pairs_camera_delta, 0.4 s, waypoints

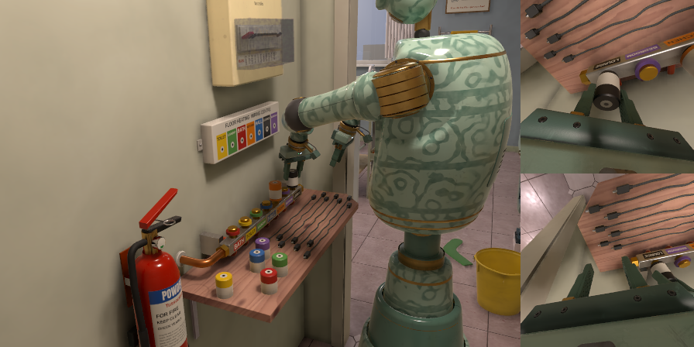R 281 -47 1625, -26 86 44, -46 29 -84, 52. L 115 6 1576, -11 82 56, -88 18 -44, 40. Base. Camera 615, -4 -95 -31

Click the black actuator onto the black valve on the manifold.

R: position x=+0 y=+0 z=+0 | L: position x=-1 y=+0 z=-1 grip=+11 | base forward=+0 left=+0 turn_left=+0.0
